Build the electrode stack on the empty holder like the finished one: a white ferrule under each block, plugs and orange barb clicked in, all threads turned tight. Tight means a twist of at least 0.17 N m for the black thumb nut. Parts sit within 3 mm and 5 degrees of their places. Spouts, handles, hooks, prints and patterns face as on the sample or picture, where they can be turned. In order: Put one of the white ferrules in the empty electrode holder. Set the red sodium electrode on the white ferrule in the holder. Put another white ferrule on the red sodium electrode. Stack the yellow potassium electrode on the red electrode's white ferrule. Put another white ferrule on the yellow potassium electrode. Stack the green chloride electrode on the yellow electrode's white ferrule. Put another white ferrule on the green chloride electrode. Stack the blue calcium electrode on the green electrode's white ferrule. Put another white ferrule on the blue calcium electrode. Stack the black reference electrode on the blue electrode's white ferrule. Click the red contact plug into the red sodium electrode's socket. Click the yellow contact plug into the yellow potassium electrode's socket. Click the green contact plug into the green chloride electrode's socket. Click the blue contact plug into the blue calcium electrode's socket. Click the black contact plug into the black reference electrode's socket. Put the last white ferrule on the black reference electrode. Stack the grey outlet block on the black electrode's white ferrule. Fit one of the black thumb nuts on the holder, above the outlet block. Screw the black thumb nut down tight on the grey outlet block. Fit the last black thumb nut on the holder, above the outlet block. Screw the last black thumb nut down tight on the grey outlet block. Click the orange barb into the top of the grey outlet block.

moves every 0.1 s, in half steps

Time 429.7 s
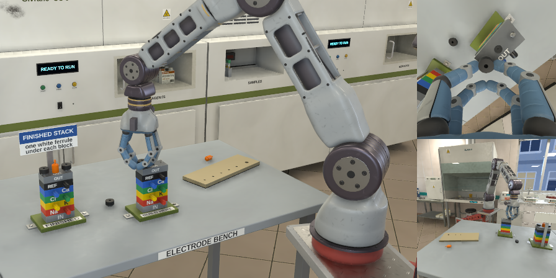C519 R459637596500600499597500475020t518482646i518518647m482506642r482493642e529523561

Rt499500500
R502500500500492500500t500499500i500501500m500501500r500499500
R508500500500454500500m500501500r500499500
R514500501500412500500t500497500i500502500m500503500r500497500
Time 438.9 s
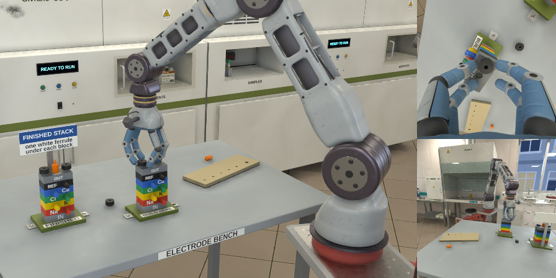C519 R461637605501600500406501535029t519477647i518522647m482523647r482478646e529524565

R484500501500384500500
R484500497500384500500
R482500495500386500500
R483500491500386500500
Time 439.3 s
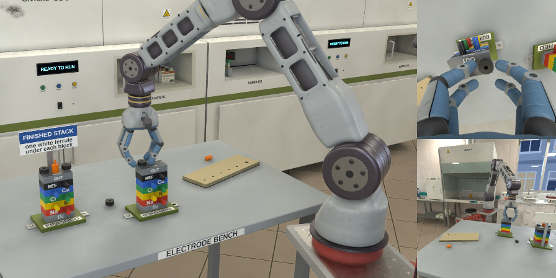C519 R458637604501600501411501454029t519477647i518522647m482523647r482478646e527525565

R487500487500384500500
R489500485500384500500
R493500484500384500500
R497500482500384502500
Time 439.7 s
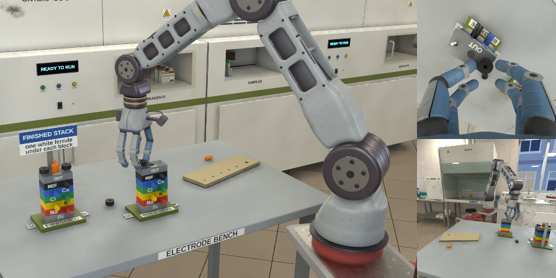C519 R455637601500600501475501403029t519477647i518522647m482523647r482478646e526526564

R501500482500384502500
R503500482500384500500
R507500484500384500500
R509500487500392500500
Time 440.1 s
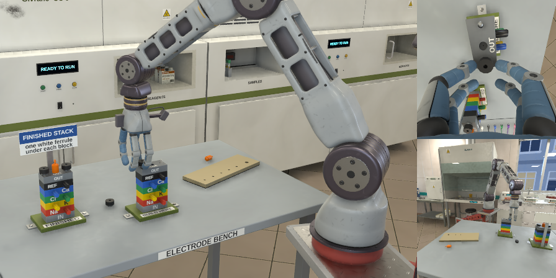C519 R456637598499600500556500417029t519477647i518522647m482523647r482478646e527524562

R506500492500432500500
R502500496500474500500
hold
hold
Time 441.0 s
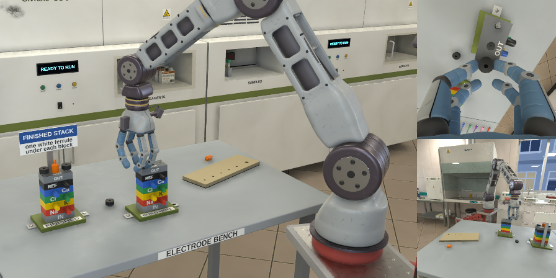C519 R457637597499600500578500437021t519481648i518518647m482516647r482484646e528524562

R500500502500514500500t500503499i500497499m500499500r500501500
R496502506500552500500t500519492i500475489m500478490r500522490
R491500512500592500500t500534482i500456473m500460473r500540473
R493500516500612500500t500542472i500448458m500454461r500545461
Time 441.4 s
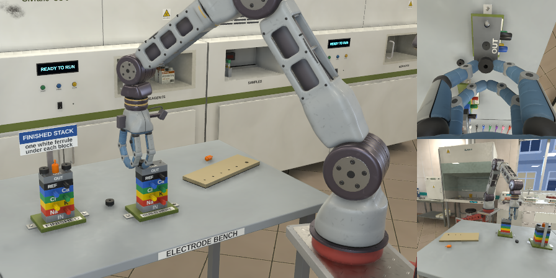C519 R456637598499600500551501414017t519483647i518516646m482505642r482495642e527524563

R497500518500616500500m500461466r500539466
R501500518500618500500i500449458m500461466r500539467
R503498518500618500500m500461467
R507498516498618500500
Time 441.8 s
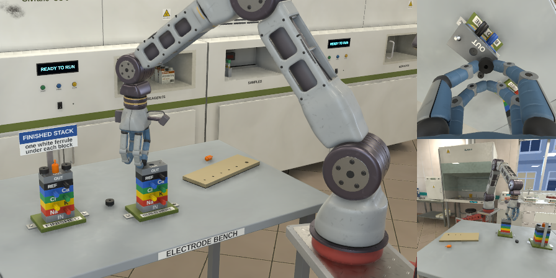C519 R455637602499600501470501405016t519484646i518516646m482504642r482496641e526525564

R511498515498618500500
R515498511500620498500
R518498507500618498500
R518498503500618500500
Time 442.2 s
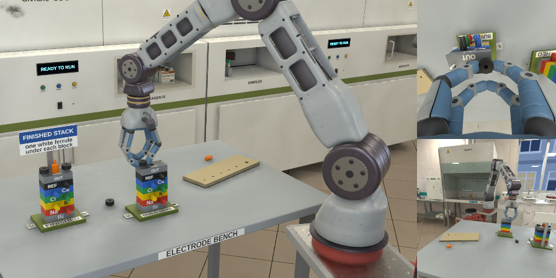C519 R458637605500600501408501460016t518484646i518516646m482504642r482496641e527525566

R518498501500618500500
R518500497498618500500
R518500493498618500500
R517498489500618500500
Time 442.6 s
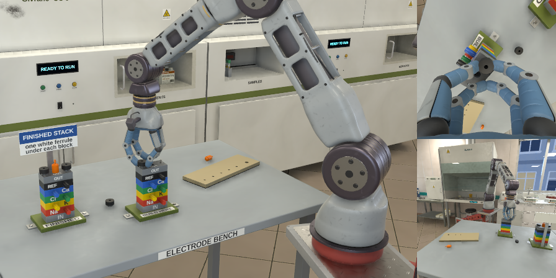C519 R462638605501600500410501543016t518484646i518516646m482504642r482496641e530524565

R513498485500618500500
R509500483500618500500
R507500480500618500500
R503500480500618500500
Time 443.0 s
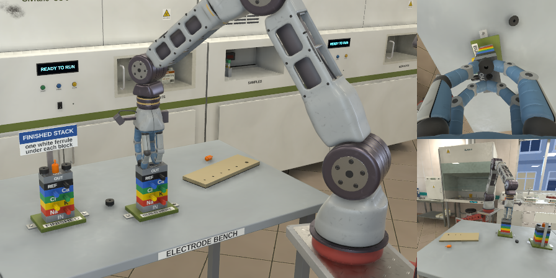C519 R464638602501600500472500596016t518484646i518516646m482504642r482496641e531522564

R499500480498620500500
R495500480498620502500
R491500481500618502500
R487498483500618500500
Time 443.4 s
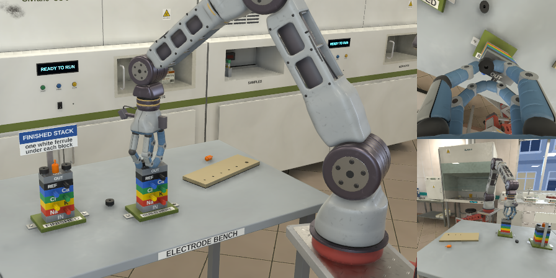C519 R464638598500600499554501584016t517484646i518516646m482504642r482496641e532522562

R485498487500620500500
R483500491500620500500
R482500493500612500500
R488498495498572500500
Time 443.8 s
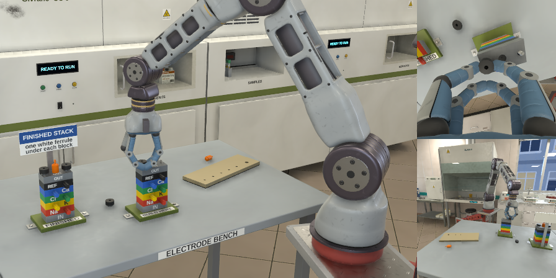C519 R461638596500600500597500525016t517484646i518516646m482504642r482496641e530522561

hold
R498500498500506502500t503539474i499448458
Ri499448458
R500500498500502500500i498448458
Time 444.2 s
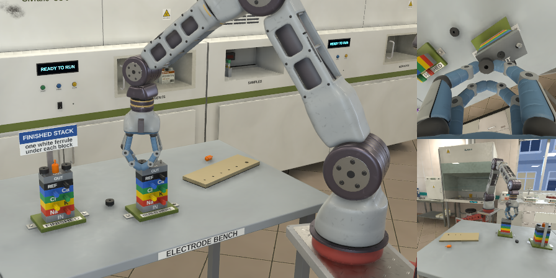C519 R460638596499600499600501505016t518484646i518516646m482504642r482496641e530522561

Ri498448458
Rt501539474i498448458
Rt501531483i498457472m500468477r500532478
Rt500511496i499483494m500488494r500512494
R498500498500504500500t501500500i500500501m500499500r500501500
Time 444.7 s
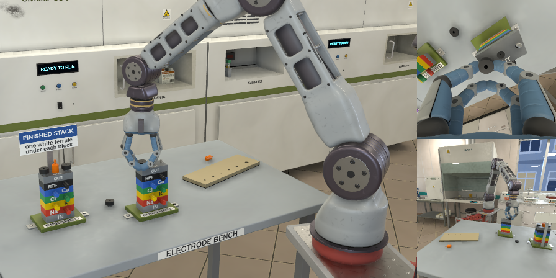C519 R460638596500600499600500504018t517483646i518517646m482505642r482495642e530522561

Rt501499500m500500499r500500499
Ri500500499m500500499r500500499
Rt500499499m500500499r500500499
Rt500498500i500501499m500502500r500499500
Rt500493500i500505500m500510502r500490502
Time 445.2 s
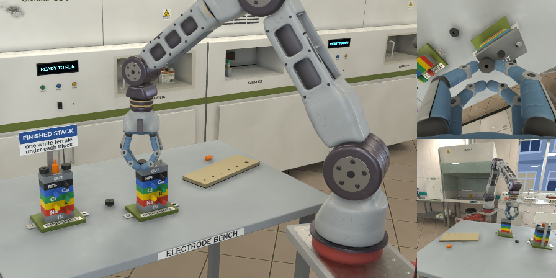C519 R460638596500600499600500503022t518481646i518519646m482508642r482493642e530523561

R500498500t500490500i500510500m500516503r500484503
R500486500t500488500i500515499m500519503r500480503
R498472502500496500500i500511500m500515503r500485503
R492458508500476500500t501497500i500504500m500510501r500490501
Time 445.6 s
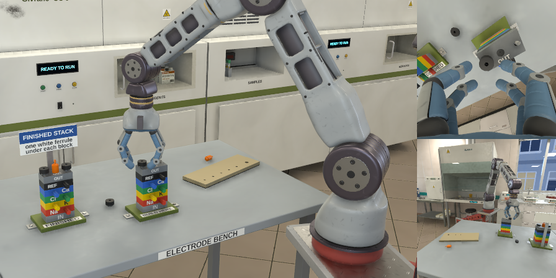C519 R460635596500600499600500504048t518469646i518532646m482526646r482474646e531522561

R483452515498452500500m500505501r500495501
R474464525496422500500
R466484530496398498500
R462502532496386498500
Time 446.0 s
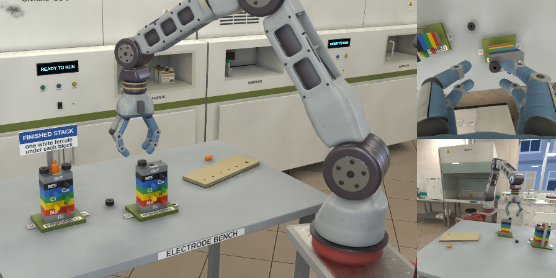C519 R455628600501600497585500553048t519468646i518532646m482531647r482469647e529524563

R462512532496382496500
R464520532498382496500
R464524528498382496500
R468526526500382496500
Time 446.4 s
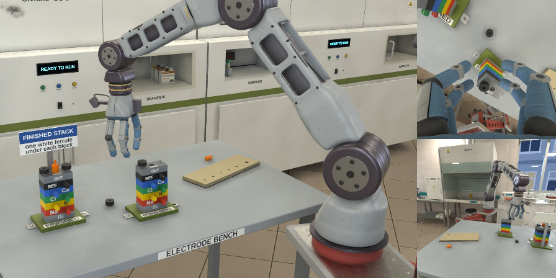C519 R447631606507600498516501599048t519468646i518532646m482531647r482469647e519532568

R470532526500382494500
R473536522502384496500
R473540520502384496500
R479540517504382496500
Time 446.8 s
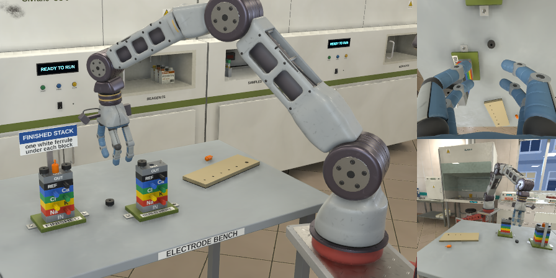C519 R441638612508599506437501577048t519468646i518532646m482531647r482469647e513538570

R481546515504382498500
R483554513506386500500
R485566513506396498500
R487580509504434498500
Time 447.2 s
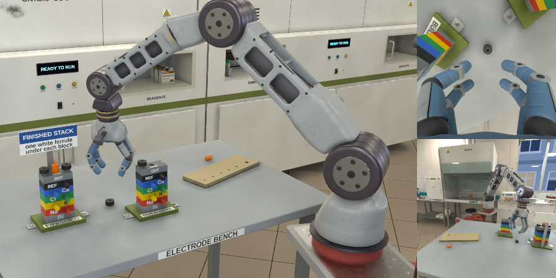C519 R437650615501599514400501507048t519468646i518532646m482531647r482469647e510542570

R492584508
R496570506
R498542502
R500518500500500502500
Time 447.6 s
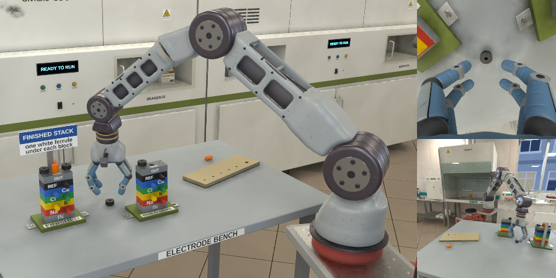C519 R436663616500599515400501496048t519468646i518532646m482531647r482469647e505548573

hold
R500500500
hold
R500502500t500501501i500499501m500498500r500502500
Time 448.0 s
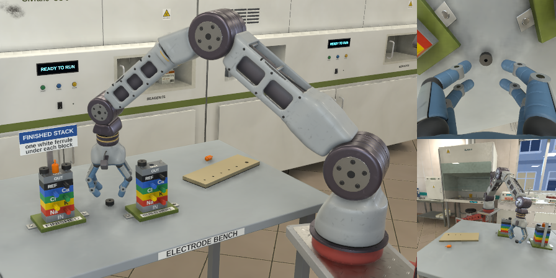C519 R436664616500599515400500496048t519468646i518532646m482531647r482469647e505549573

R502512502t500504501i500495501m500494500r500505500
R502524504498498498500t500508500i500492500m500491500r500508500
R500528502t500510500i500490500m500489500r500511500
R500524500500498500500t500511500i500489500m500489500r500511500
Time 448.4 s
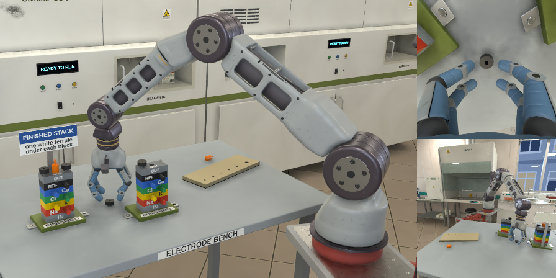C519 R436668616500599514400501495033t519476647i518525647m482523647r482476647e503551574

R500516500i500489500m500494500r500505500
R500510500t500505500i500494500m500494500r500505500
Rt500503499i500496499m500496499r500504499
Rt500510496i500488495m500488495r500512495
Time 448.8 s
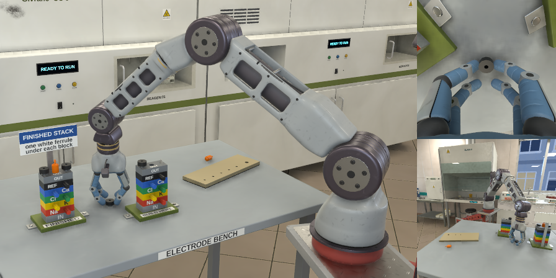C519 R436671616500599514400501494021t519482647i518518647m482515647r482484647e503552574

Rt500515493i500479490m500481491r500519491
R500502500t500517493i500477489m500482491r500518491
Ri500476490m500487494r500513495
Ri500477490r500512495
hold
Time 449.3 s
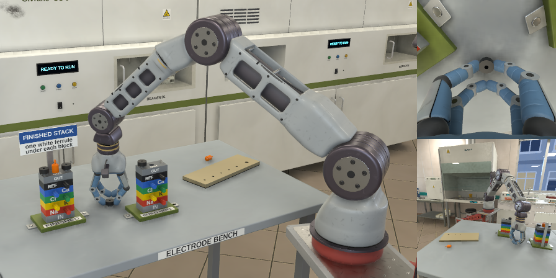C519 R436671616500599514400501494018t519484646i518517646m482505643r482494643e503552574

R500498500
R500488500
R502470500
R506440498500498500500
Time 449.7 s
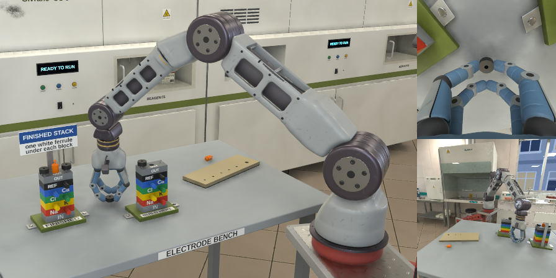C519 R436667616500599514400501494018t519484646i518517646m482505643r482494643e504550574

R516414497500492500500
R532390494500460500500
R551376491500426500500
R573374488500406500500
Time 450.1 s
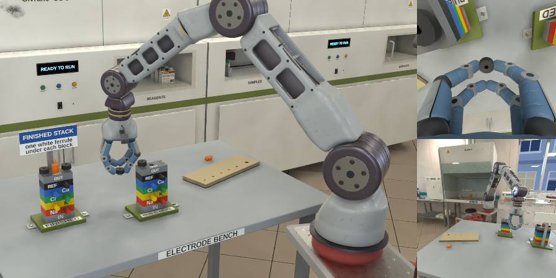C519 R444643615494599513409500459018t519484646i518517646m482505643r482494643e516535570

R589386485500400498500
R597406482500404498500
R597432482500414498500
R575476486500444498500
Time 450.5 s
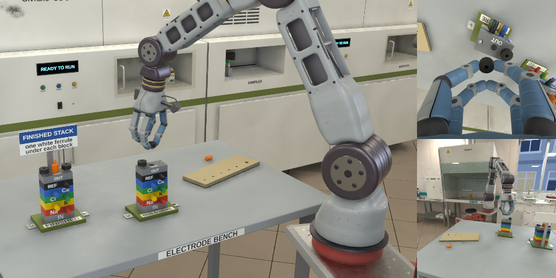C519 R464626611488599508452501412018t519484646i518517646m482505643r482494643e538518563

R545516493500474498500
R518534497
R508530498
R502520500
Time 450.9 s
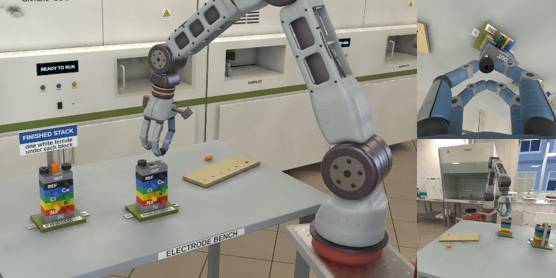C519 R468632610488599507457501410018t519484646i518517646m482505643r482494643e541517563

hold
hold
hold
R500506498
R500512498
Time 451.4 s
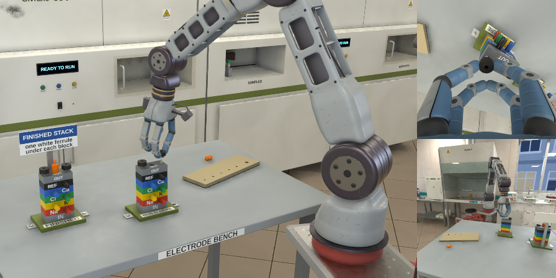C519 R468633610488599507457501410018t519484646i518517646m482505643r482494643e540518563

R500516498
R500514500
R500512500500500502500
R500510500500506502500
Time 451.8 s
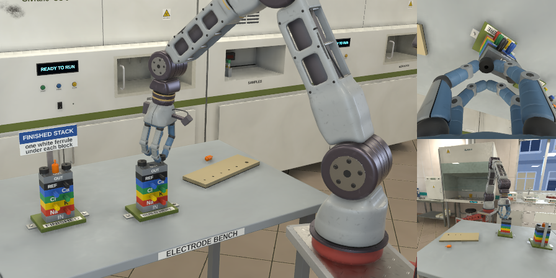C519 R468636610487599507457501410018t519483646i518517646m482505643r482494643e539518564

R504506504500542500500
R508502508500582500500
R510502509500602500500
R512502507500608500500
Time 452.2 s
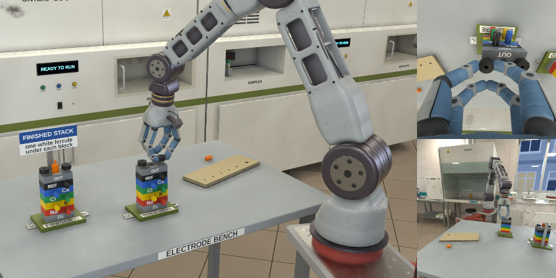C519 R470636612493599513415501447018t519483646i518517646m482505643r482494643e538519563

R514502505500612500500
R514502501500616500500
R514504499500616500500
R514504495500618500500
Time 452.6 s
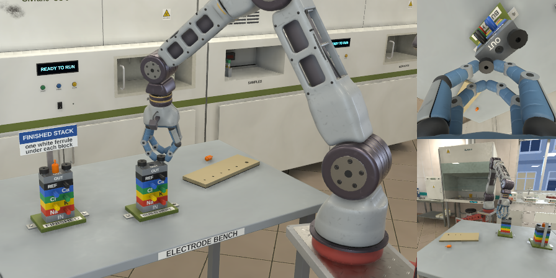C519 R473636612505599514404501527018t519483646i518517646m482505643r482494643e536520564

R514502493500618500500
R513502489500618500500
R509504487500620500500
R507504486498620500500
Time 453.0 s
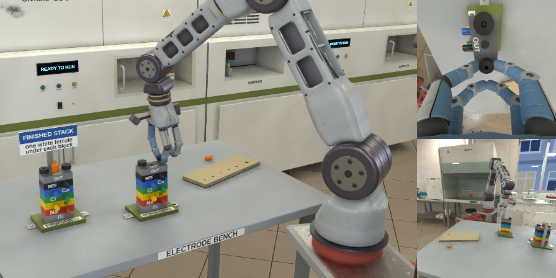C519 R476636610513599506458501591018t519484646i518517646m482505643r482494643e534521565

R503502484498618500500
R501502484500618500500
R497502484500618500500
R493502486500618500500
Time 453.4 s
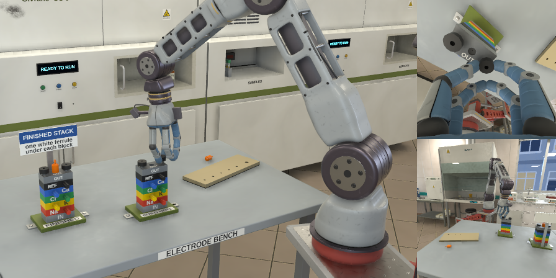C519 R476636606513599494540501592018t519484646i518517646m482505643r482494643e533522567

R491504487498618500500
R489502489498618500500
R487502491500618500500
R484502495500618500500
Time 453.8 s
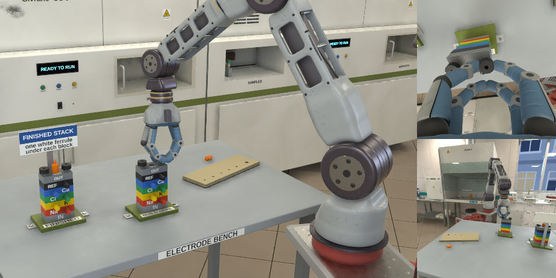C519 R473636604503599487595501531018t519484646i518517646m482505643r482494643e535522568

R488502497498588500500
R494502500498544500500
hold
hold
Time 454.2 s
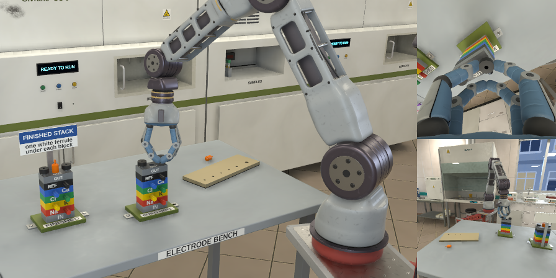C519 R472636604499599485600501501018t519484646i518517646m482505643r482494643e536521568

Ri500478491m500489494
R500502500500500498500t500508498i500489497m500494498r500505498
R500500500502500496500t500499500i500499500m500499500r500500501
Ri500501500m500501500r500499500
R500502500500492500500
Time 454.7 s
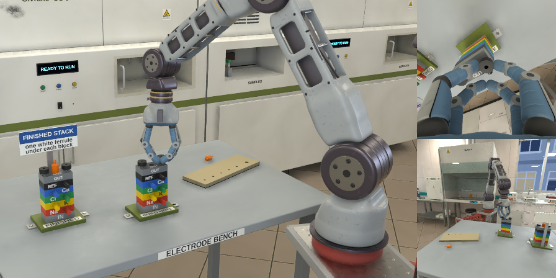C519 R472636604501599487600499501021t519482647i518519647m482506644r482493644e535521568

R506502500500452500500t500500499i500500499m500501499r500499499
R512500503500410500500t500499500i500501500m500501500
R514500505500388500500t500495500i500505500m500506501r500494501
R513500509500382500500t500493500i500507500m500512502r500489502
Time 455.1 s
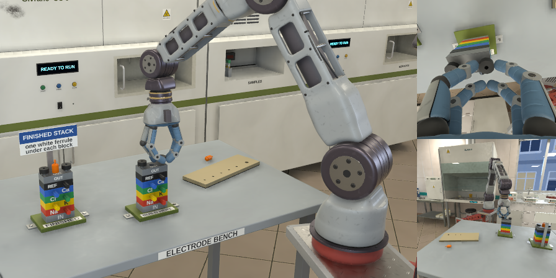C519 R474636605507599489586499552025t519480647i518521647m482508643r482491643e534522568

R511500511500382500500i500505500m500513503r500488503
R509500513500382500500t500499500i500501500m500510502r500491502
R505500514500382500500i500498500r500494502
R501500516500382500500t500502500m500503501
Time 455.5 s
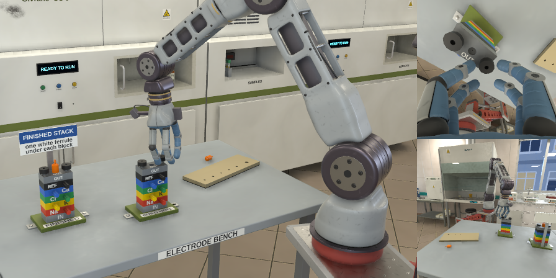C519 R476636607513599498517499599033t519476646i518524647m482521646r482479646e534522566

R499500516500384500500
R497500514500384500500
R493498514500382500500
R489498511502382500500
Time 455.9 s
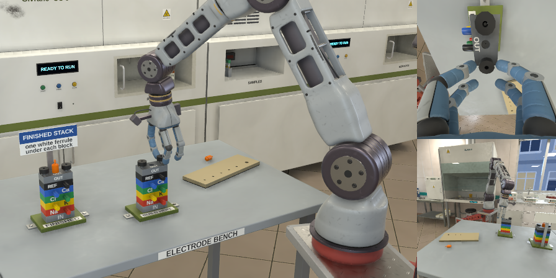C519 R475636611510599509437500578031t519477646i518523646m482523647r482477647e535521565

R487500509502382500500
R486500507500382500500
R484500505500386500500
R484500501500388500500
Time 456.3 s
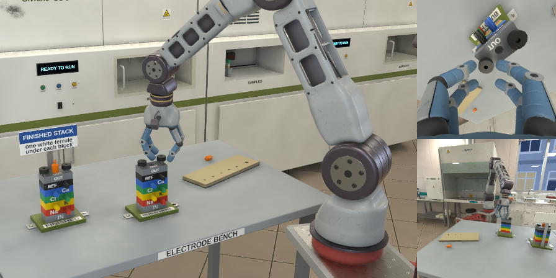C519 R472636613500599514400499504031t519477646i518523646m482523647r482477647e537519564

R486500497500390500500
R486500495500392500500
R488500491500392500500
R491500489500392500500
